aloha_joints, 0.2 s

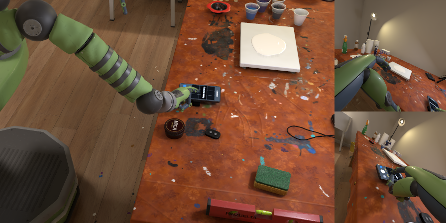R joints -26 69 -32 76 -78 -42 56, 785 37 0, 18 27 -94, 54 78 33, 0, tips 35 91 109, 34 137 135, 5 30 68. L joints 0 4 -26 144 -16 -43 44, 562 373 220, 70 -39 -60, -62 -75 -24, 118, tips 15 27 141, 23 -110 144, 6 -110 144. Torso joints 383. Camera 873 -956 953, -10 72 -69, 99 16 2
[-0.005, 0.074, -0.446, 2.507, -0.275, -0.754, 0.776, 1.00, 0.015, 0.027, 0.141, 0.023, -0.110, 0.144, 0.006, -0.110, 0.144, -0.452, 1.206, -0.555, 1.325, -1.368, -0.741, 0.986, 0.00, 0.035, 0.091, 0.109, 0.034, 0.137, 0.135, 0.005, 0.030, 0.068, 0.383]

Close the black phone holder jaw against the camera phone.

[-0.006, 0.072, -0.445, 2.505, -0.272, -0.750, 0.774, 1.00, 0.015, 0.027, 0.141, 0.023, -0.110, 0.144, 0.006, -0.110, 0.144, -0.458, 1.222, -0.589, 1.308, -1.445, -0.718, 1.070, 0.00, 0.035, 0.091, 0.109, 0.026, 0.109, 0.147, 0.005, 0.030, 0.068, 0.382]
